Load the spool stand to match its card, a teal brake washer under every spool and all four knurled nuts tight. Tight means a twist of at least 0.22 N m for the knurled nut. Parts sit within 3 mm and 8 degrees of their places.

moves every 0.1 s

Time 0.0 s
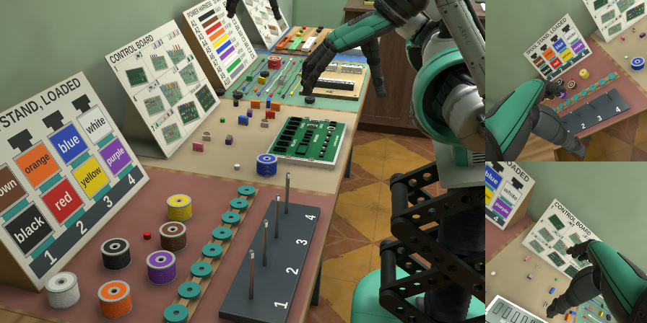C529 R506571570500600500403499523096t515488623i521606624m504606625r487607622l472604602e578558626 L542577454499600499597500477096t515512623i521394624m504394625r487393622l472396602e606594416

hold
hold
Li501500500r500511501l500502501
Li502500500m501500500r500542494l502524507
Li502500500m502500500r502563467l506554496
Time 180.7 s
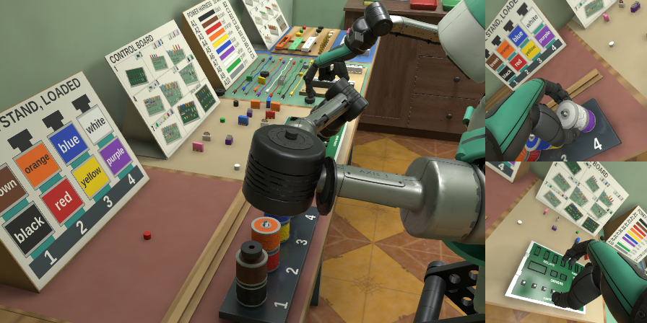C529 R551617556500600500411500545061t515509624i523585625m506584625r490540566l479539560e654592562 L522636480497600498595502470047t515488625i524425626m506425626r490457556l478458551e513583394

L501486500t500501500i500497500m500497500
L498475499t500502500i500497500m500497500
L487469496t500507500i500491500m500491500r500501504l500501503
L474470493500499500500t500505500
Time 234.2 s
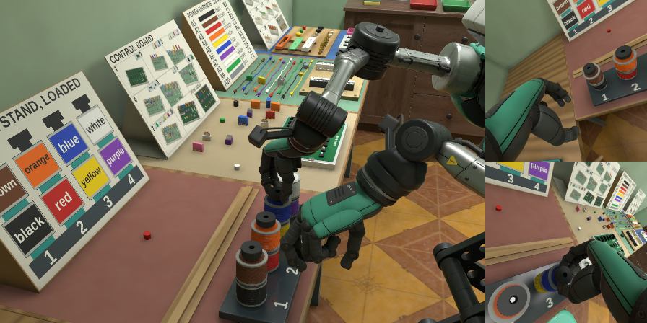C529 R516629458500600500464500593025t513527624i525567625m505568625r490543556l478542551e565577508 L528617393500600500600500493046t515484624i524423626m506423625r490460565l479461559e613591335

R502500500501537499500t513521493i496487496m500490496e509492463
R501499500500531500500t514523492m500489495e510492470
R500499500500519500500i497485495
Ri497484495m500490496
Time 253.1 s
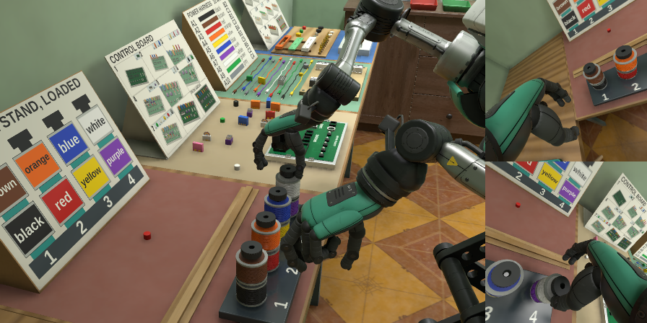C529 R518629482499600501415499552068t514503624i524586626m506586625r490540566l479539559e575566546 L528617393500600500600500493046t515484624i524423626m506423625r490460565l479461559e613591335

Rt501505500
hold
R496500498t500505501
R489499495
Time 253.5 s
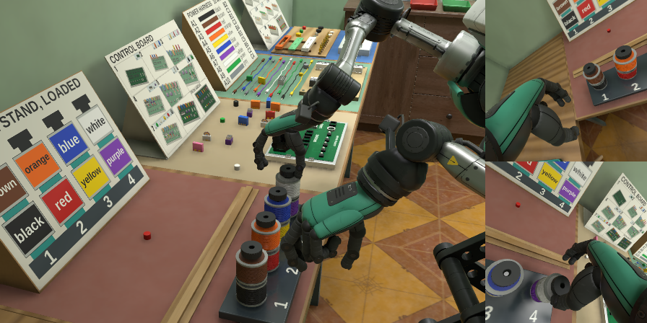C529 R518629482499600501415499552067t514504624i524586626m506586625r490540566l479539559e574566545 L528617393500600500600500493046t515484624i524423626m506423625r490460565l479461559e613591335

R483499495t501507501
R480500501
R481500509t502511500
R486500517t499512500
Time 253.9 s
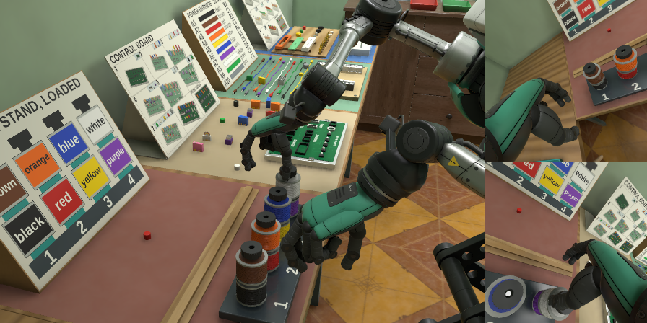C529 R511629481500600501415499552067t519504625i524586626m506586625r490540566l479539559e573568543 L528617392500600500600500493046t515484624i524423626m506423625r490460565l479461559e613591335

R494500520t497510500
R504500520t495506500
R512499514t497499500
R517499507t498495500
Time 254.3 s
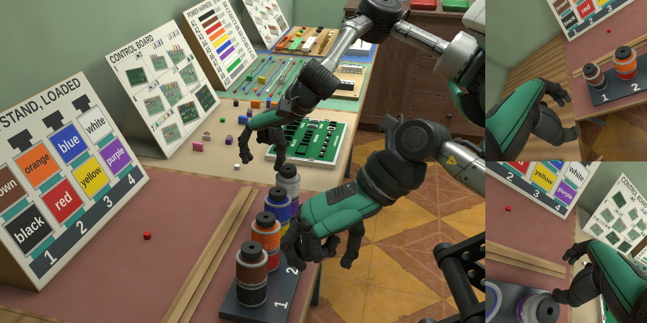C529 R511629489499600501415499552056t515515625i524586626m506586625r490540566l479539559e576568549 L528617393500600500600500493046t515484624i524423626m506423625r490460565l479461559e613591335

R518499498t499493500
R518500490t500491500
R514500484t502489500
R507500480t505489500
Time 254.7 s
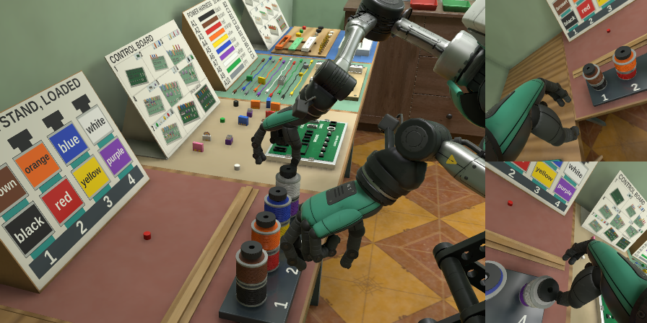C529 R518629487499600501415499552061t509510624i524586626m506586625r490540566l479539559e576567550 L528617393500600500600500493046t515484624i524423626m506423625r490460565l479461559e613591335

R497500480t507492500
R488501484t508496500
R483501492t506501500
R481500500t504504500
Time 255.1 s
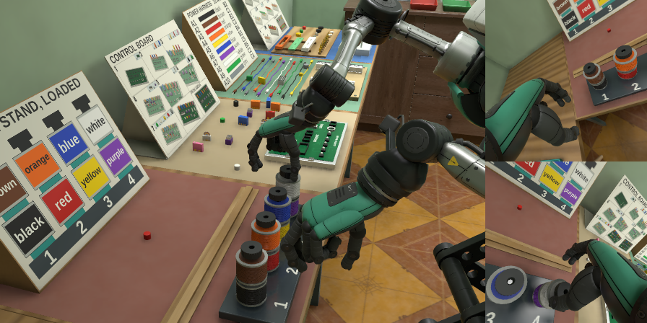C529 R514629481500600502415499552070t517501624i524586626m506586625r490540566l479539559e573568543 L528617392500600500600500493046t515484624i524423626m506423625r490460565l479461559e613591335

R483499509t501505500
R488499515t499506500
R495500518t496507500
R503500519t494506500
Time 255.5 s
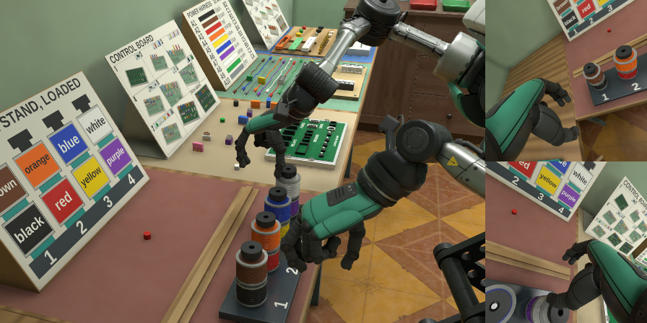C529 R509629485499600501415499552065t523506624i524586626m506586625r490540566l479539559e573569545 L528617392500600500600500493046t515484624i524423626m506423625r490460565l479461559e613591335

R512501516t492503500
R520501510t490500500e509495513
R523501500t491496500
R522500490t494492500
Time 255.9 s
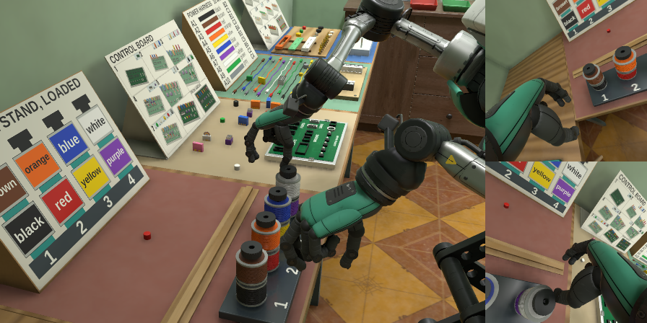C529 R515629490499600501415499552056t512515624i524586626m506586625r490540566l479539559e577567551 L528617393500600500600500493046t515484624i524423626m506423625r490460565l479461559e613591335

R515500483t498491501
R507500479t501492501
R498501480t505494500
R489500484t507497500
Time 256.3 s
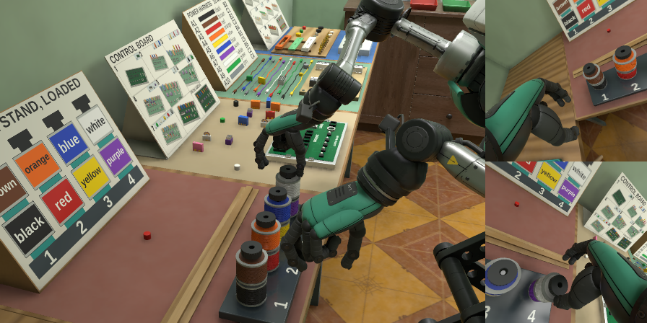C529 R518629482499600502415499552067t510504624i524586626m506586625r490540566l479539559e574567546 L528617393500600500600500493046t515484624i524423626m506423625r490460565l479461559e613591335

R483500492t506500500
R480500501t504503500
R482500510t502504500
R487499517t500506500
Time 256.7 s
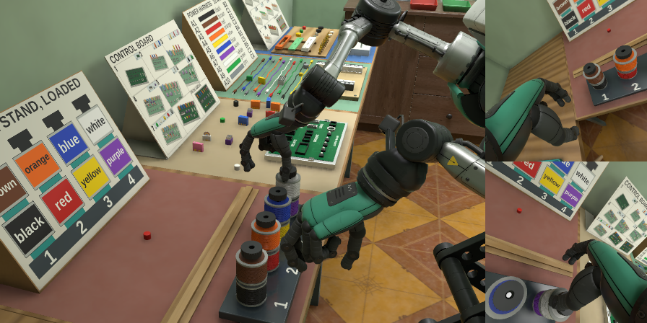C529 R510629481500600501415499552069t518502624i524586626m506586625r490540566l479539559e572568543 L528617393500600500600500493046t515484624i524423626m506423625r490460565l479461559e613591335

R495499520t498506500
R504500521t495506500
R513500517t492504500
R520501510t491500500
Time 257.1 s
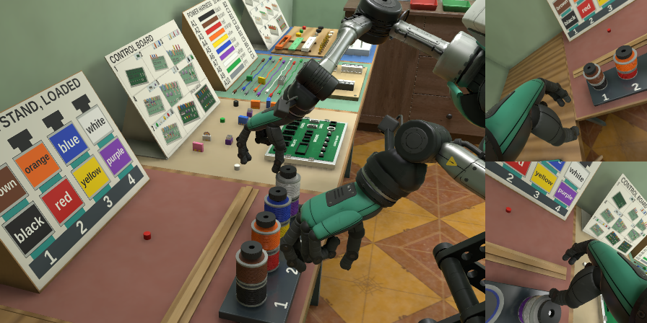C529 R510629489499600501415499553058t519513624i524586626m506586625r490540566l479539559e575568549 L528617393500600500600500493046t515484624i524423626m506423625r490460565l479461559e613591335

R523500500t493496500
R522500490t496493500
R515500483t499491500
R507500479t502492500
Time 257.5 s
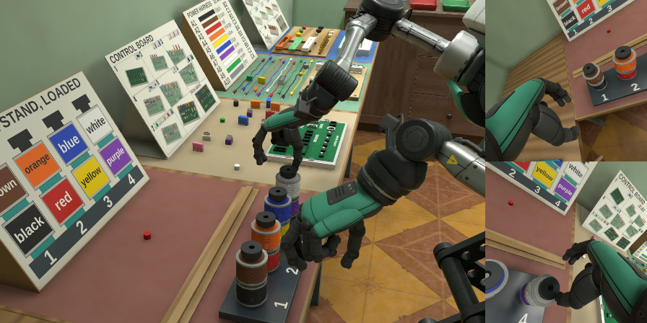C529 R518629487499600501415499552061t509510624i524586626m506586625r490540566l479539559e576567550 L528617393500600500600500493046t515484624i524423626m506423625r490460565l479461559e613591335

R501500483t504494500
R500500491t506497501
Rt505499501
Rt502503500
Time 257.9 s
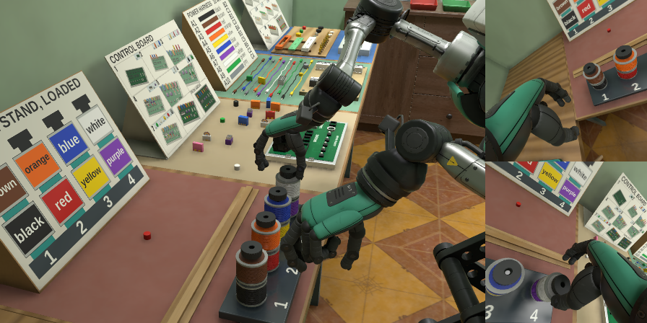C529 R519629482499600502415499552068t514503625i524586626m506586625r490540566l479539559e574567546 L528617393500600500600500493046t515484624i524423626m506423625r490460565l479461559e613591335

hold
Rt500503500
R501499499500497500500t500501500i500499500m500497500
R508499495500480500500i500493500m500492500e509496514
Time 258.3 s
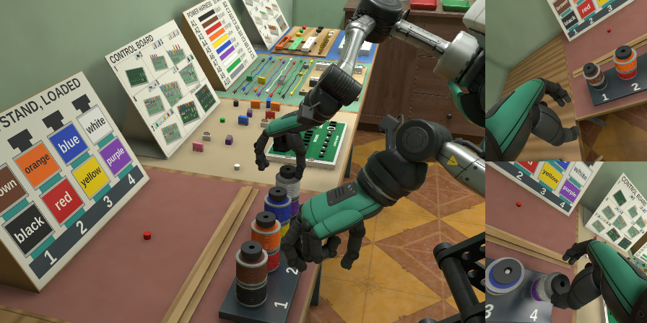C529 R519629482499600502414499551064t515506624i524586626m506585625r490540566l479539559e574567546 L528617393500600500600500493046t515484624i524423626m506423625r490460565l479461559e613591335

R514499492500461500500i500489500m500489500
R512499494500452500500i500490500m500495500
R505499498500450500500i500495500m500496500
R501500500500450500500t500505500i500499499
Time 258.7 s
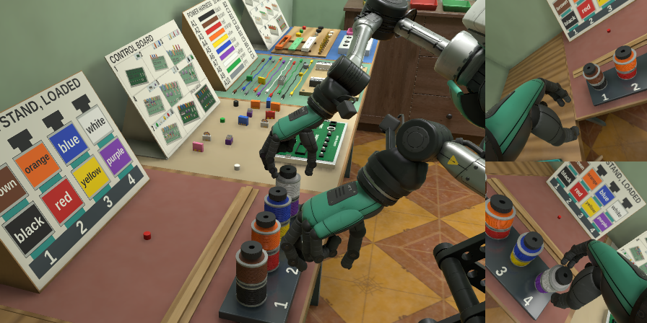C529 R523629479499600502401499489054t515507624i524575626m506576625r490540566l479539559e582570560 L528617393500600500600500493046t515484624i524423626m506423625r490460565l479461559e613592335

R500500500499454500500t500510500i500497499m500496499r500501498l500501498
R500499501499471500500t500504500i500499500m500499500r499500500l500501500
R500499501499489501500t500505500r500500501l500500501
Rt500505500i500501500r500500501
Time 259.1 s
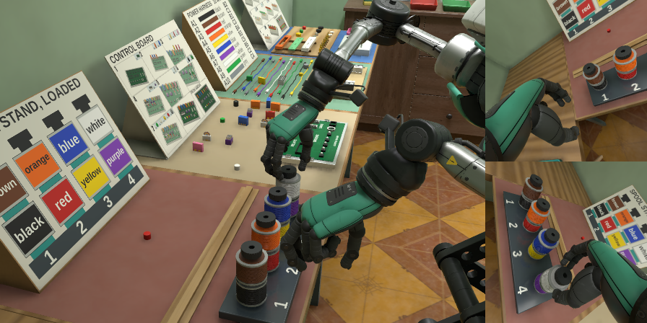C529 R523629480498600501415499448045t515514624i524574625m506574625r490540566l479539559e586575567 L528617393500600500600500493046t515484624i524423626m506423625r490460565l479461559e613592335

hold
Ri500499500m500498500
R500500500t500502500i500501500m500501500
Rm500501500
R501500499500500499500i500501500
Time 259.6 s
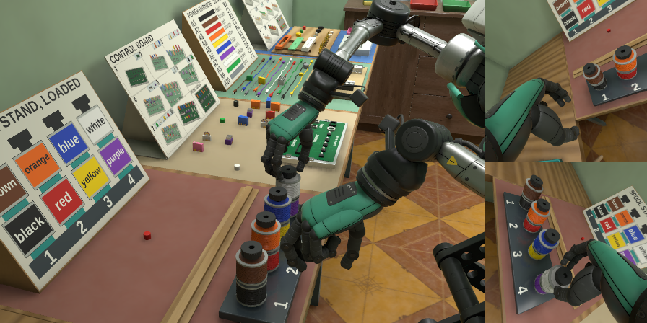C529 R523629479498600501415498448040t515519624i524574625m506574625r490540566l479539560e586575567 L528617393500600500600500493046t515484624i524423626m506423625r490460565l479461559e613592335

hold
hold
hold
R500500501500498500500t500506500i500495500m500494500
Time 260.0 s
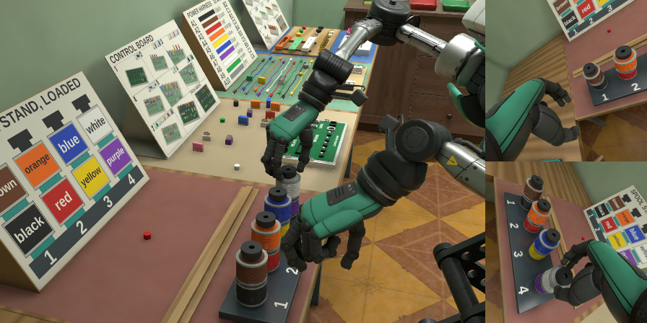C529 R523629479498600501415499447040t515520624i524574625m506574625r490540566l479539560e586575567 L528617393500600500600500493046t515484624i524423626m506423625r490460565l479461559e613592335

Rt500510500i500489500m500489500
Rt500506499i500498500m500497499l500500499
R501500500500505500500t501513497i499495499m500495498r500500497l500500497
R501500500500521500500t502521494i499493498m499491496l501500497e496489491
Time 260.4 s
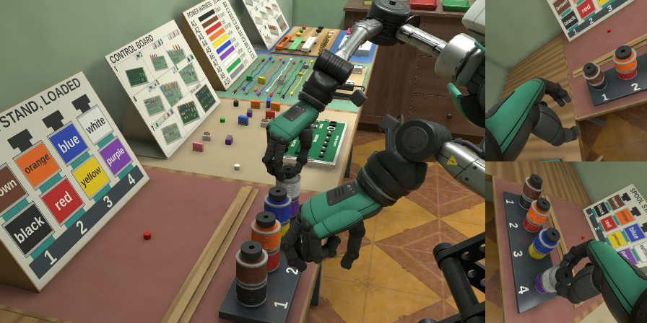C529 R523629480499600501412499452027t515527624i524568625m507570625r490540564l478539558e586575567 L528617393500600500600500493046t515484624i524423626m506423625r490460565l479461559e613592335

R500499499500536500500t502522493i499490497m499489496r500500497
R499499499500544500500t503519494m499488496r500500497l501501497
R499499500500546500500t504520494i498490497m500487496
R499499501501547501500t505521493i498490497r500500497l500500498e481485462
